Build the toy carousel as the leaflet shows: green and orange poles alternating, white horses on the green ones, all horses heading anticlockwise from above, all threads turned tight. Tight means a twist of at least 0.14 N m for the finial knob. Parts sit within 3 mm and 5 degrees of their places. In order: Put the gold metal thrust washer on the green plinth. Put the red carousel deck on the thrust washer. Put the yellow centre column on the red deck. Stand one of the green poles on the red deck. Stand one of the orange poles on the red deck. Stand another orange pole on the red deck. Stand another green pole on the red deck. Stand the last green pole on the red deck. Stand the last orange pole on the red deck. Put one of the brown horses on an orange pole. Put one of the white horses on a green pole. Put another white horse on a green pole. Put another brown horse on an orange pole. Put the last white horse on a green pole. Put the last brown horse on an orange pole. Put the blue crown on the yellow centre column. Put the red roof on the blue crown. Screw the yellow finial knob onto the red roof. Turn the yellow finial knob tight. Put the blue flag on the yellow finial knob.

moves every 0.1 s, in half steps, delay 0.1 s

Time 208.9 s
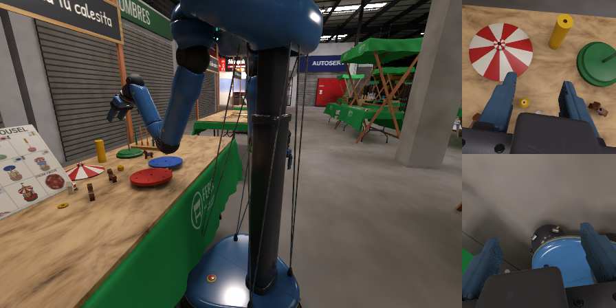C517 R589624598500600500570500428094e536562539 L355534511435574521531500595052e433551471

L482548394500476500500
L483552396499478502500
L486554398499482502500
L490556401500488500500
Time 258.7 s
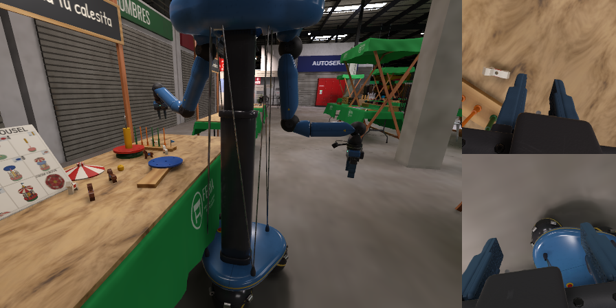C517 R655600510500600500462500407094e579538534 L365549650494594533595495532030e426524587

L402508434472470492500
L402506434473472491500
L403506437475474492500
L411510442478478494500
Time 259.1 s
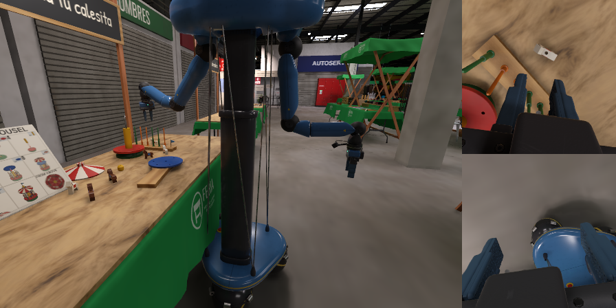C517 R655600510500600500462500407094e579538534 L344551635496599512585497553030e411512590

L422516451483482494500
L445520464489488496500
L467522480494494499500
L488514493
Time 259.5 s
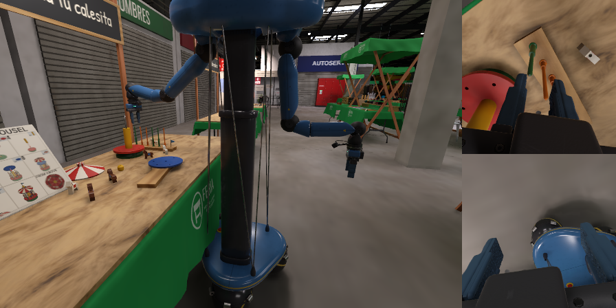C517 R655600509500600500462500407094e579538534 L329555625501600501578499563030e400501590

L497504501
hold
hold
L500500500
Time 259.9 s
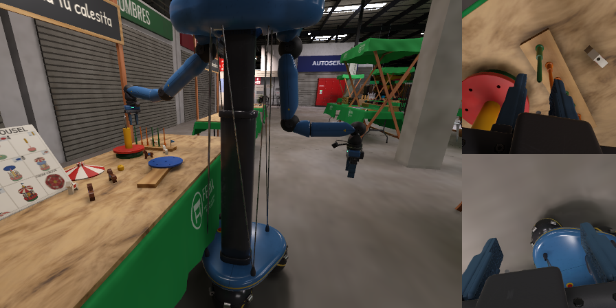C517 R655600510500600500462500407094e579538534 L328556625500600500578500563030e400501590

hold
L500506500
L500520500500498500500
L502528501
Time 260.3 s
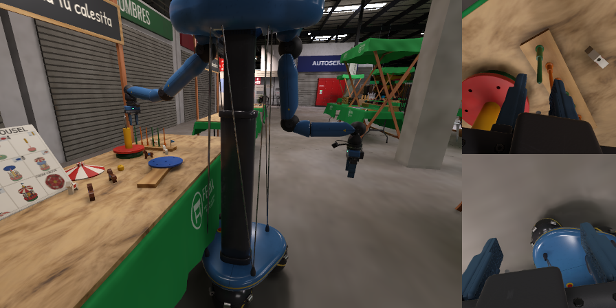C517 R655600509500600500462500407094e579538534 L328559624500600500577500563030e400501590

L502530501
L499530502499500502500
L500528500
L500522500
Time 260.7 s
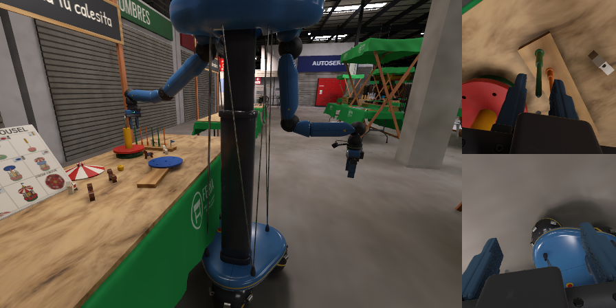C517 R655600510500600500462500407094e579538534 L328565625500600500577500564030e400501590

L500518500
L500512500
hold
hold
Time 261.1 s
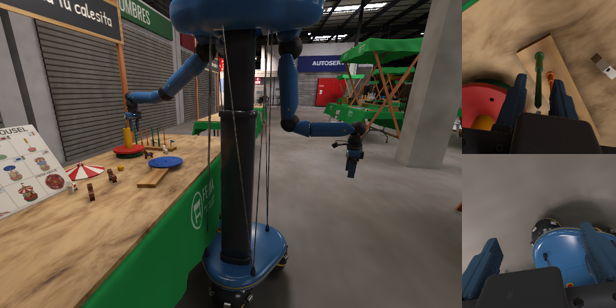C517 R655600510500600500462500407094e579538534 L328568625500600500577501564030e400501591

L500500500500500500470
hold
hold
hold
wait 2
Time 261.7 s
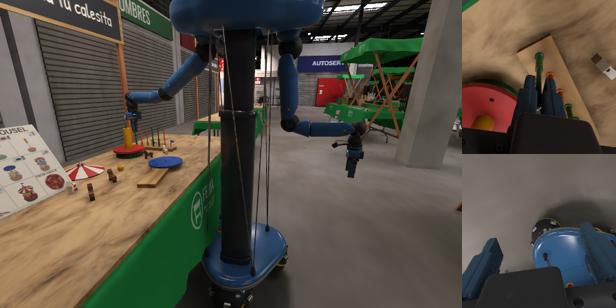C517 R655600510500600500462500407094e579538534 L328568625500600500577501564006e400501591

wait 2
L500498500
L500490500
L501480498
L501476498
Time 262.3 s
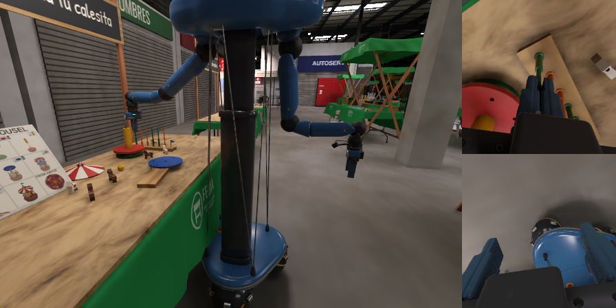C517 R655600510500600500462500407094e579538534 L328567625500600500577501564006e400501590

L500478500
L500488500
hold
hold
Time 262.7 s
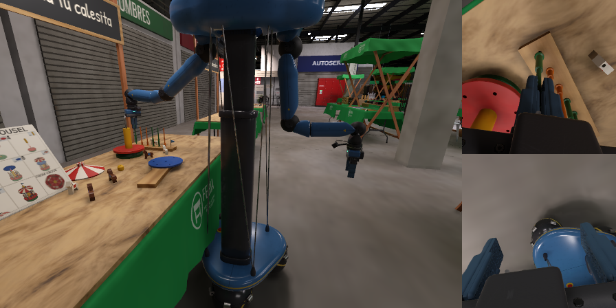C517 R655600510500600500462500407094e579538534 L328563625500600500577501564006e400502590

L500498500
R500490500e500490500 L500490500e501492498
R500476500e500476500 L500474500e501476498
R500462500e500464500 L500460500e501464498
R500450500e500460500 L500450500e501462498
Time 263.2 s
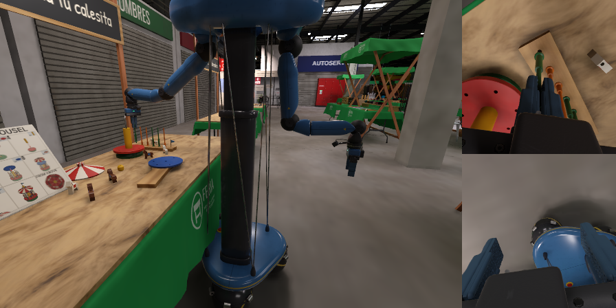C517 R655598510500600500462500407094e579536534 L328560625500600500577501564006e400499590

R500452500e500460500 L500452500e501462498
R500458500e500460500 L500458500e500462500
R500462500e500460500 L500462500e500462500
R500464500e500460500 L500464500e501462498
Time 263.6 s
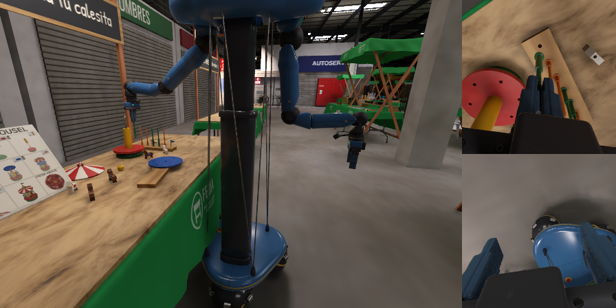C517 R655586510500600500462500407094e579525534 L328549625500600500577501564006e400488590

R500464500e500460500 L500464500e501462498
R500468500e500460500 L500468500e501462498
R500484500e500470500 L500482500e500470500
R500496500
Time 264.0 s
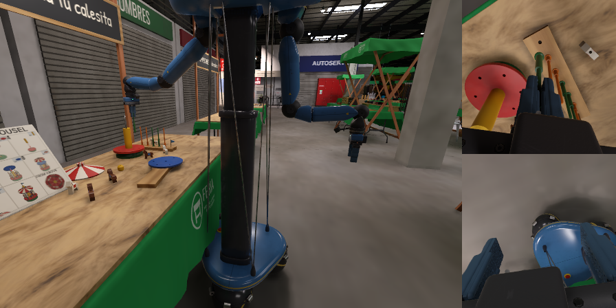C517 R655579510500600500462500407094e579517534 L328542625500600500577501564006e400480590

hold
hold
hold
L494490487
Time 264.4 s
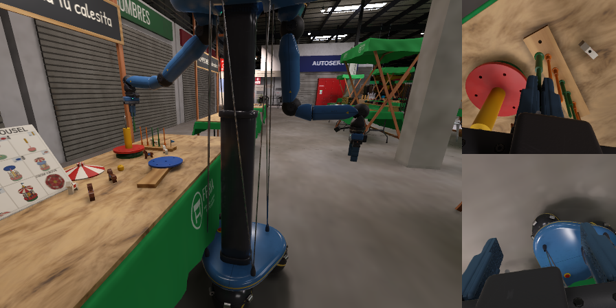C517 R655579510500600500462500407094e579517534 L328542625500600500577501564006e400480590

L484480472
L473470451502498501500
L467464435500494500500
L471472429501488498500
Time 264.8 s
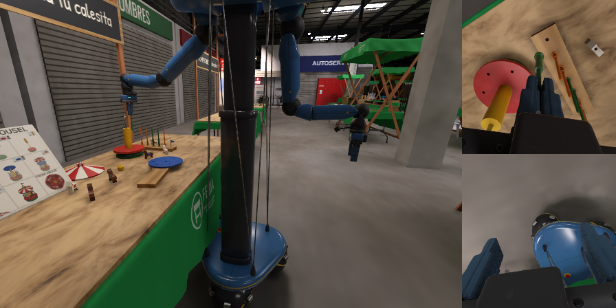C517 R655579510500600500462500407094e579517534 L324537617499600500576501564006e398480586

L480486429501482498500
L495506422500480500500
L508522414500478500500
L515530409500480500500
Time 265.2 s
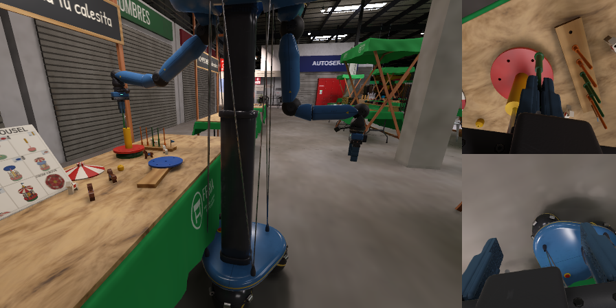C517 R655579510500600500462500407094e579517534 L321536600500600501567500574006e399484577

L516532407500482500500
L517534405
L516536407498496499500
L515538418
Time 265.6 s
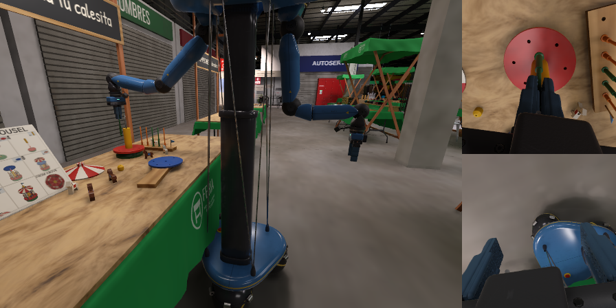C517 R655579510500600500462500407094e579517534 L325543579500600501559499581006e404492566

L511538432
L506532455
L505526477
L502514489
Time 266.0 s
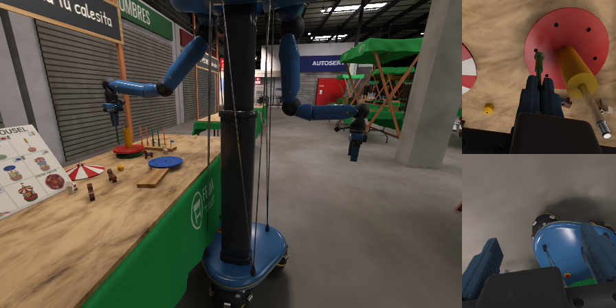C517 R655579510500600500462500407094e579517534 L327551566500600500558499581006e407495562

hold
L500500500
hold
L501502503
L499510502
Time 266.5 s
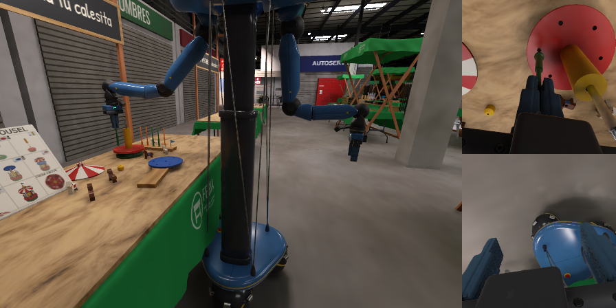C517 R655579510500600500462500407094e579517534 L327552566500600500558500581006e407495562

L500518500
L500518500
L500518500
L500516500
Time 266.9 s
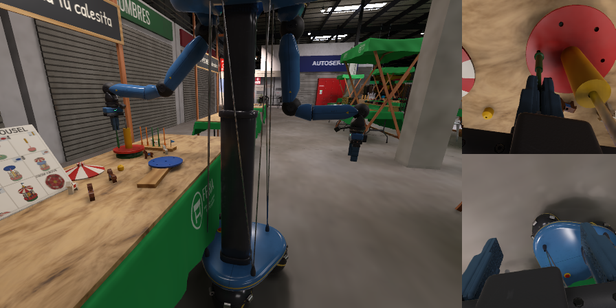C517 R655579510500600500462500407094e579517534 L327557566500600500558500581006e407495562

L500512500
L500512500
L500514500
L500512500
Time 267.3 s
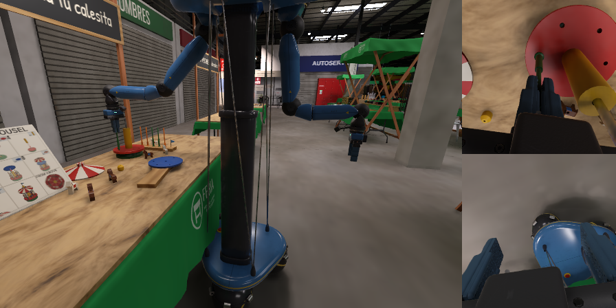C517 R655579510500600500462500407094e579517534 L327559566500600500558500581006e407495562

L502514501
hold
hold
hold
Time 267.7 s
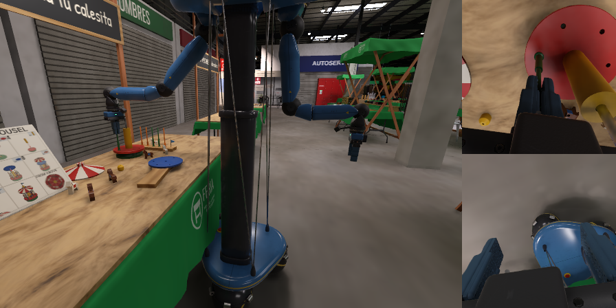C517 R655579510500600500462500407094e579517534 L327561566500600500558500581006e407495562

hold
L500500500500500500514
hold
hold
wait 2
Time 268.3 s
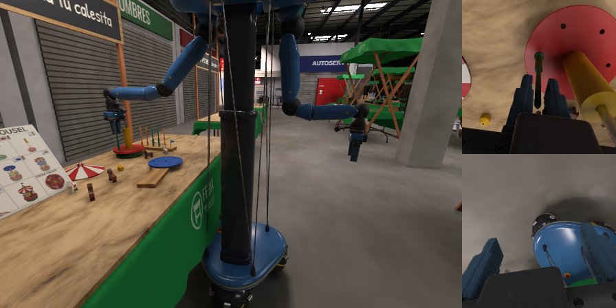C517 R655579510500600500462500407094e579517534 L327561566500600500558500581020e407495562

hold
L500496500
L500480500
L500464500
L500452500
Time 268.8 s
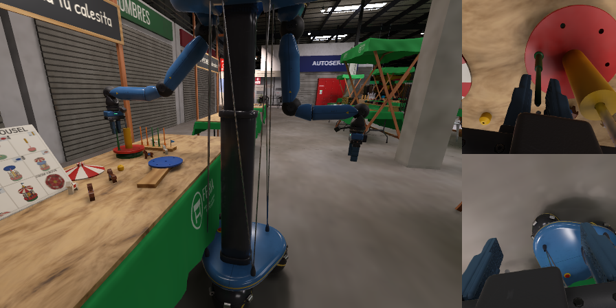C517 R655579510500600500462500407094e579517534 L327558566500600500558500581020e407495562

L504450500
L522458502
L544470505500500500510
L567484517
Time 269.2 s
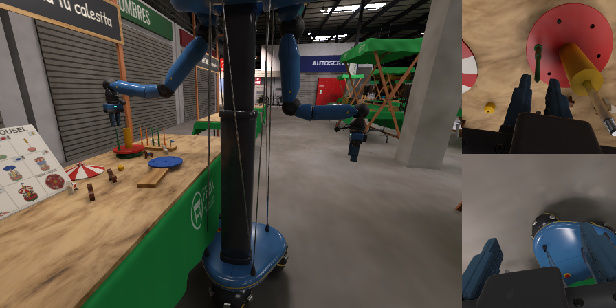C517 R655579510500600500462500407094e579517534 L330549566500600500558500581020e412499562

L582496531
L576504548
L557508565
L531512584
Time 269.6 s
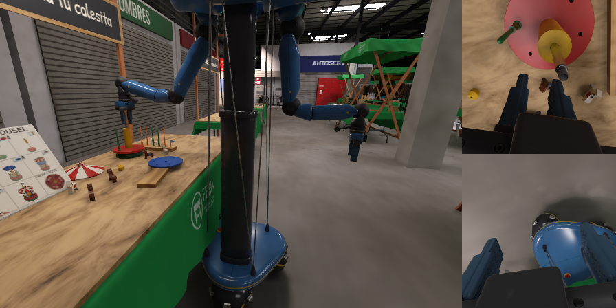C517 R655579510500600500462500407094e579517534 L346548574499600500558501581030e425507565

L510514599
L494512606
L484510605
L477506603
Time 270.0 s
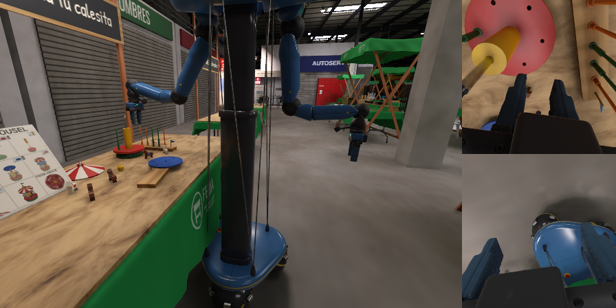C517 R655579510500600500462500407094e579517534 L348550593500600500558500581030e423505571

L472506600
L471510590
L475514576
L482520550
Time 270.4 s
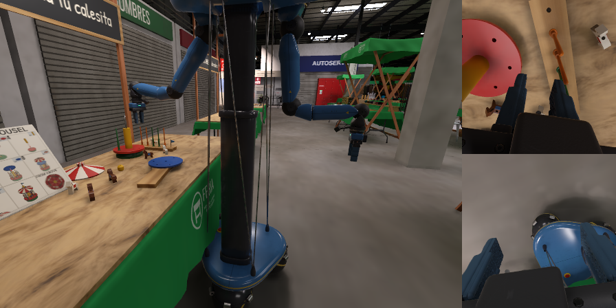C517 R655579510500600500462500407094e579517534 L341553617500600500558500581030e413495585

L489524526
L494516510
hold
hold
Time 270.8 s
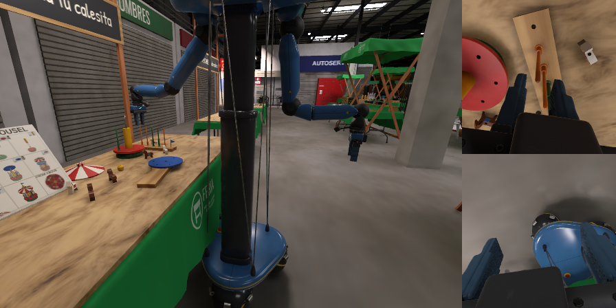C517 R655579510500600500462500407094e579517534 L339557623500600500558500581030e410492587

hold
L501514498
L499526497
L499530497
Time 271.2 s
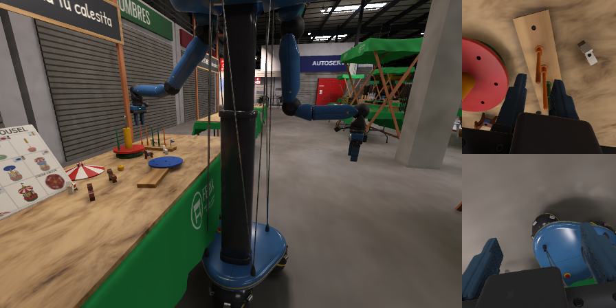C517 R655579510500600500462500407094e579517534 L339559622500600500558500581030e410492587

L501530498500502500500
L501528498
L500524500
L500520500
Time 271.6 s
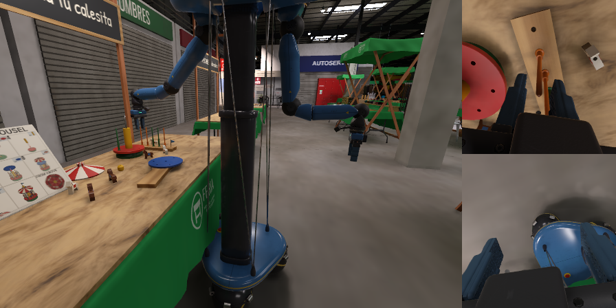C517 R655579510500600500462500407094e579517534 L339565622500600500559500581030e409491587

L500516500
hold
L500502500
L500500500500500500470
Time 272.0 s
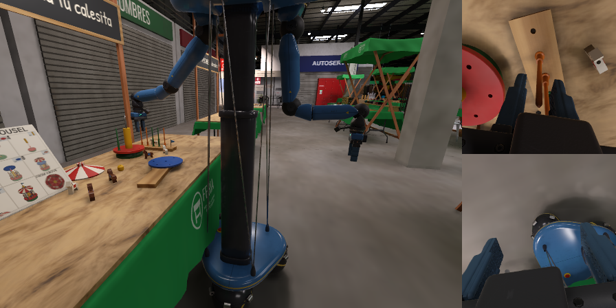C517 R655579510500600500462500407094e579517534 L339568622500600500559500581030e409491587

hold
hold
hold
hold
